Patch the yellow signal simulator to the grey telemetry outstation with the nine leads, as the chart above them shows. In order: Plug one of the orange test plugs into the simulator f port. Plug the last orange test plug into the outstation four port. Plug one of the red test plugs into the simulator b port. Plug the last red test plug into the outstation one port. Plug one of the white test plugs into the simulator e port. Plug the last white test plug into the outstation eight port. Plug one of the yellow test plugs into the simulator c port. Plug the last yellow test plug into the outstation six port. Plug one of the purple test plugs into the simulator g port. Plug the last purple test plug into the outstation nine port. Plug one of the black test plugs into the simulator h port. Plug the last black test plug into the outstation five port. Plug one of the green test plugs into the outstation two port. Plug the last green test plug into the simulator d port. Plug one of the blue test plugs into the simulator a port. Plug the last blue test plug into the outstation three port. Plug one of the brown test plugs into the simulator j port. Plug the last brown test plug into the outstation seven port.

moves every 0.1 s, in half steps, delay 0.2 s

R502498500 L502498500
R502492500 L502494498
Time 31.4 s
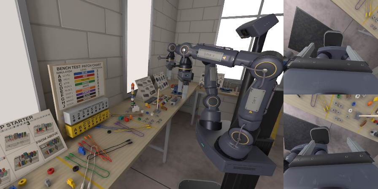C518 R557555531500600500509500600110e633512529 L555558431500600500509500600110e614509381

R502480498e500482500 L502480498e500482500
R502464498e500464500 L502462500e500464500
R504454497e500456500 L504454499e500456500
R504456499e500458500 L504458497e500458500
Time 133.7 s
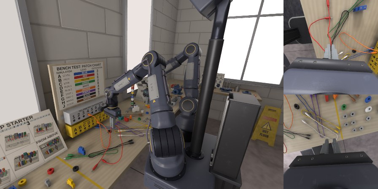C518 R515606513487598511567500574014e580501478 L459624449500600500425500567002e513517417

L526558533
L526560533
L524560531
L522564529
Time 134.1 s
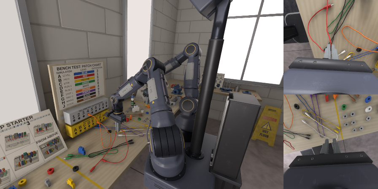C518 R515606513487598511567500574014e580501478 L465637457500600500425500566002e513525425

L519564526
L517566522
L514566518
L513562519
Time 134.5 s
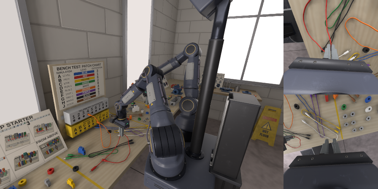C518 R515606513487598511567500574014e580501478 L469650463500600500425500567002e513536432

L510548515e501544522
L507532509
L504516503
hold
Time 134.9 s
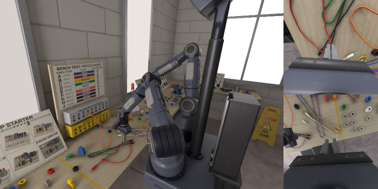C518 R515606513487598511567500574014e580502478 L472663467500600500425500567002e513545437

hold
hold
hold
hold
L499496496
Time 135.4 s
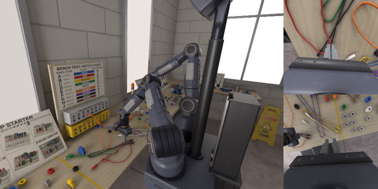C518 R515606513487598511567500574014e580502478 L472664467500600500425500567002e512545437

hold
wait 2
L500500498500500500518
hold
hold
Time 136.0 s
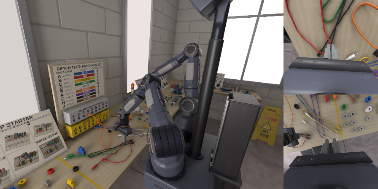C518 R515606513487598511567500574014e580502478 L472664467500600500425500567002e512545437

hold
hold
hold
hold
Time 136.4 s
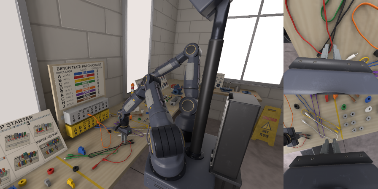C518 R515606513487598511567500574014e580502478 L472664467500600500425500567020e512545437

hold
L500484498
L500458498
L497432492
L492416485498498502500
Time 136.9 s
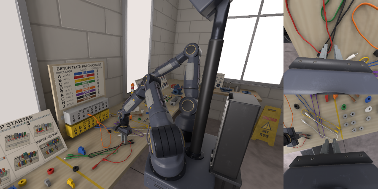C518 R515606513487598511567500574014e580502478 L472660467500600500425500566020e513542436

L477422465495496505500
L457446433489494508500
L444466412487492510500
L439476407487492510500
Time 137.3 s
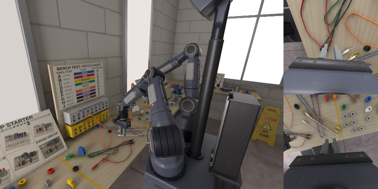C518 R515606513487598511567500574014e580502478 L466644459496600496424500564020e516532430

L439478405485492512500
L439478405485492512500e494498499
L439478405485492510500e490500499
L439480407485492510500e482502498
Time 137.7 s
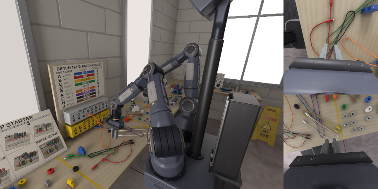C518 R515606513487598511567500574014e580501478 L453639439489598485420500559020e514529427

L442492409485492510500e474510501
L447514416485492510500e465522511
L459538437489494508500e462536517
L477558463
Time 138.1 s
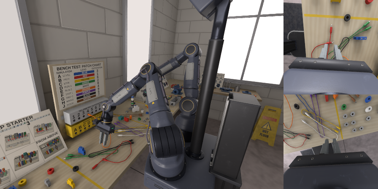C518 R515606512487598511567500574014e580501478 L441638422484596476417500555020e508531428

L492556485498498502500
L499542494
L502526498
hold
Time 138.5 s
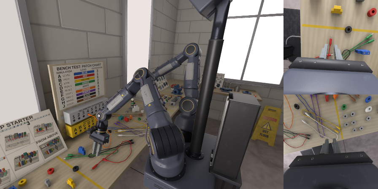C518 R515606513487598511567500574014e580502478 L437649414482594471415500553020e502539431

hold
hold
hold
hold
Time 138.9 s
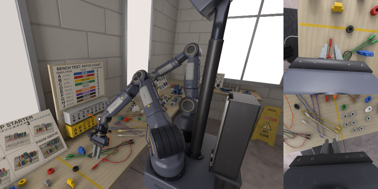C518 R515606513487598511567500574014e580502478 L437651415482594471415500553020e501539432

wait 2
L500516498494504503500
L499534496491506505500
L499538494491506505500
L499536494493506505500
L497534492495504505500
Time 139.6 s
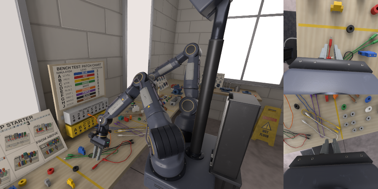C518 R515606513487598511567500574014e580502478 L436657414478592466417501556020e502546435

L497530490
L497524490
L495520491
L495518491500502502500
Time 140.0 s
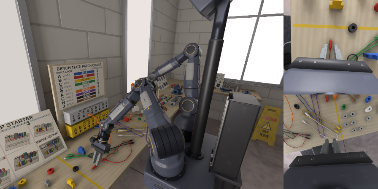C518 R515606513487598511567500574014e580502478 L436664413476590464418500557020e501552438

L497514492
L499506494500500500500
hold
L500500498
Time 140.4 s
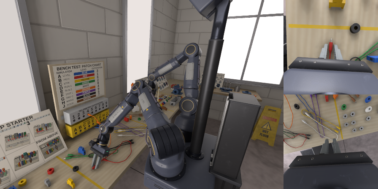C518 R515606513487598511567500574014e580502478 L435667412475590464418500558020e500554438

hold
R500498498500500500506 L500500498500500500480
hold
hold
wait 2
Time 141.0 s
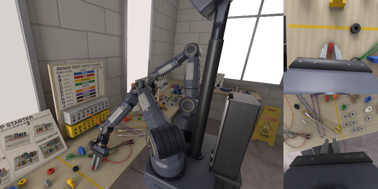C518 R515606513487598511567500574019e580502478 L435667412475590464418500557013e500555438

hold
L502496498
L502474498
R499500494 L500448498
R489504477502502500500 L502422498
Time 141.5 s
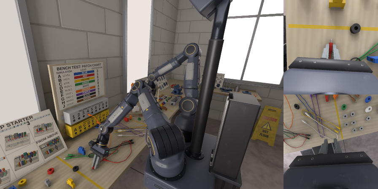C518 R515606513487599511567500574020e580502478 L435666412475590464418500557011e500553437

R472510459502502502500 L502404500502502500500
R458518439502502502500 L502396502504504497500
R448522426502502502500 L504396503505506495500
R441524419503504504500 L507394507505508493500
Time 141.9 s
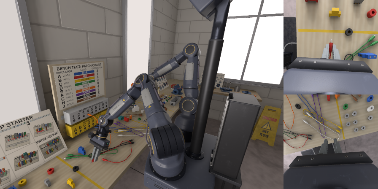C518 R510607507486598512568500574020e576502479 L435648412475591466419500559011e506538432

R443524417503504504500 L507396509507510493500
R443524417504504503500 L508396511507510493500
R443524417504504503500 L507394509507510493500
R443524419503502506500 L509396509509510493500e527446446
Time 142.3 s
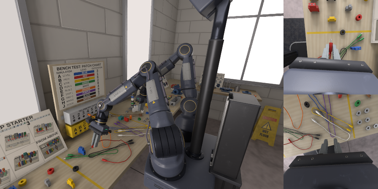C518 R498613490485598515569500572020e562503478 L436625414477593472423500564011e512521420

R441524419503502506500e422512476 L507396505509512493500
R443524419503504504500 L502404482505514493500
R441524417503504504500 L494418454503518496500
R441524417503504504500 L484450425502518498500
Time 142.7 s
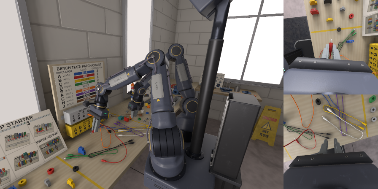C518 R485619472483597518571500571020e545505472 L438602416480596480429500570011e517509407

R443524419503502504500 L479478404500518500500
R443524421503502504500 L479494398498518502500
R443524419503504504500 L479498402497516504500
R443524421503504504500 L481498416497514504500
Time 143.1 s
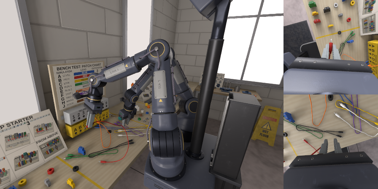C518 R470625452481596521573499568020e529510460 L433593396479596485441500581011e515501391

R446524422503502504500 L485498431498512502500
R446528422503502504500e448544444 L491498449498508500500
R448532426503502504500e450550444 L496498466498506502500
R455548435503502504500e452556444 L498498484
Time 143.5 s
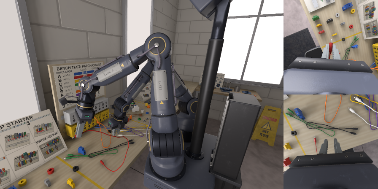C518 R457631434480595524575499566020e517519446 L429593380476596485449500586011e512498381

R465564450503502504500e455560447 L501498496
R480566472e463554462
R492560487
R499548496
